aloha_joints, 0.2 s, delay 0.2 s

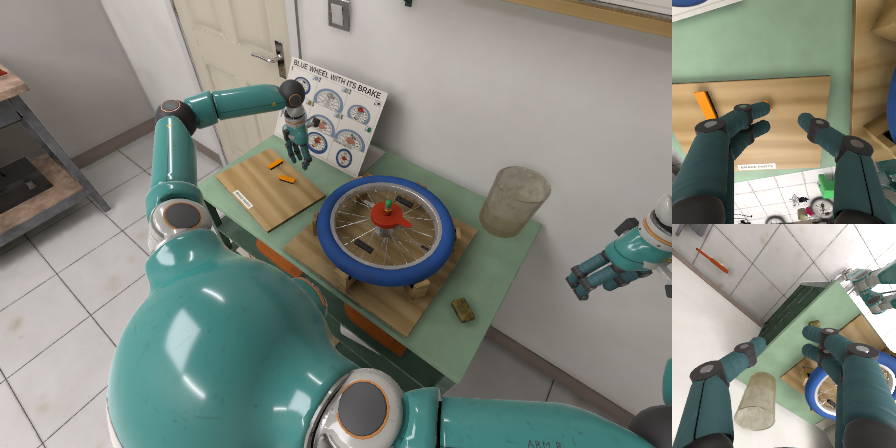R joints 113 85 -66 81 -76 112 65, 498 -399 304, 0 0 -100, -77 63 0, 40, tips 0 -29 146, 12 28 147, -12 28 147. L joints 90 85 -67 91 -82 87 -75, 516 395 119, 1 -1 -100, -21 -98 1, 30, tips 0 24 146, 12 -23 147, -12 -23 147. Torso joints 432. Base. Camera -11 -248 820, 46 42 -78, 68 -74 0
[1.579, 1.487, -1.175, 1.587, -1.427, 1.527, -1.304, 0.24, 0.000, 0.024, 0.146, 0.012, -0.023, 0.147, -0.012, -0.023, 0.147, 1.974, 1.490, -1.153, 1.422, -1.330, 1.954, 1.135, 0.32, 0.000, -0.029, 0.146, 0.012, 0.028, 0.147, -0.012, 0.028, 0.147, 0.432, 0.000, 0.000, 0.000]

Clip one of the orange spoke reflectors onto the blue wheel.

[1.444, 1.538, -1.186, 1.360, -1.416, 1.428, -1.474, 0.24, 0.000, 0.024, 0.146, 0.012, -0.023, 0.146, -0.012, -0.023, 0.146, 1.975, 1.490, -1.153, 1.422, -1.330, 1.955, 1.135, 0.32, 0.000, -0.029, 0.146, 0.012, 0.029, 0.147, -0.012, 0.028, 0.147, 0.432, 0.000, 0.000, 0.000]
